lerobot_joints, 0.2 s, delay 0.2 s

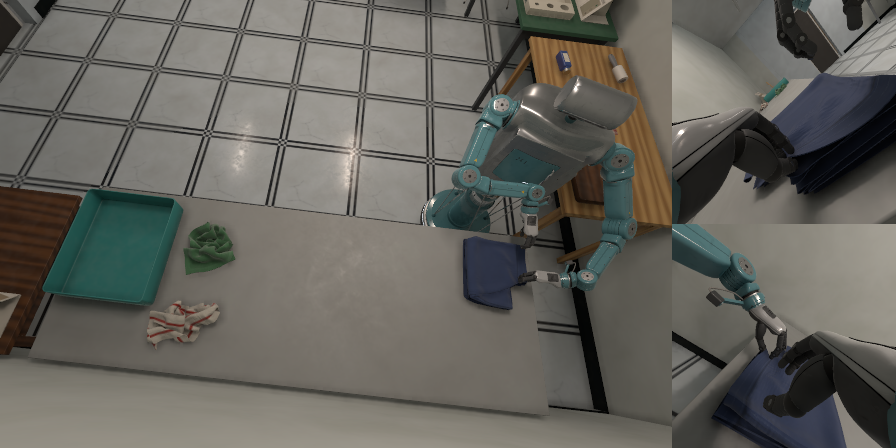R joints 73 4 -96 113 14 -85 97, 392 129 938, 17 25 -95, 93 28 24, 46, tips 15 16 124, 21 77 125, 4 77 125. L joints 41 43 -42 75 111 -54 -75, 528 207 858, 14 -37 -92, -33 86 -39, 6, tips 15 -36 124, 21 -57 125, 4 -58 125. Torso joints 323. Base. Camera 1213 -471 2195, -37 -12 -92, -44 89 6
{"right_j1.pos": 72.8, "right_j2.pos": 4.2, "right_j3.pos": -96.2, "right_j4.pos": 113.1, "right_j5.pos": 14.1, "right_j6.pos": -85.0, "right_j7.pos": 96.7, "right_grip.pos": 48, "right_thumb_x.pos": 14.8, "right_thumb_y.pos": 16.5, "right_thumb_z.pos": 124.2, "right_index_x.pos": 21.5, "right_index_y.pos": 77.5, "right_index_z.pos": 125.2, "right_middle_x.pos": 4.0, "right_middle_y.pos": 77.3, "right_middle_z.pos": 125.3, "left_j1.pos": 41.4, "left_j2.pos": 43.1, "left_j3.pos": -42.1, "left_j4.pos": 74.9, "left_j5.pos": 110.8, "left_j6.pos": -54.3, "left_j7.pos": -74.7, "left_grip.pos": 7, "left_thumb_x.pos": 15.2, "left_thumb_y.pos": -36.2, "left_thumb_z.pos": 123.8, "left_index_x.pos": 21.1, "left_index_y.pos": -57.5, "left_index_z.pos": 125.0, "left_middle_x.pos": 3.9, "left_middle_y.pos": -57.6, "left_middle_z.pos": 124.9, "t1.pos": 323.5, "forward.pos": 0.0, "left.pos": 0.0, "turn_left.pos": 0.0}

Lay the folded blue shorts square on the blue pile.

{"right_j1.pos": 72.7, "right_j2.pos": 4.2, "right_j3.pos": -96.3, "right_j4.pos": 113.0, "right_j5.pos": 14.0, "right_j6.pos": -84.9, "right_j7.pos": 96.7, "right_grip.pos": 48, "right_thumb_x.pos": 14.9, "right_thumb_y.pos": 16.2, "right_thumb_z.pos": 124.2, "right_index_x.pos": 21.4, "right_index_y.pos": 77.6, "right_index_z.pos": 125.2, "right_middle_x.pos": 4.1, "right_middle_y.pos": 77.4, "right_middle_z.pos": 125.2, "left_j1.pos": 48.9, "left_j2.pos": 45.2, "left_j3.pos": -51.5, "left_j4.pos": 78.7, "left_j5.pos": 100.2, "left_j6.pos": -54.2, "left_j7.pos": -60.8, "left_grip.pos": 22, "left_thumb_x.pos": 15.3, "left_thumb_y.pos": -27.6, "left_thumb_z.pos": 124.8, "left_index_x.pos": 21.1, "left_index_y.pos": -64.0, "left_index_z.pos": 126.0, "left_middle_x.pos": 3.9, "left_middle_y.pos": -64.2, "left_middle_z.pos": 125.9, "t1.pos": 324.4, "forward.pos": 0.0, "left.pos": 0.0, "turn_left.pos": 0.0}
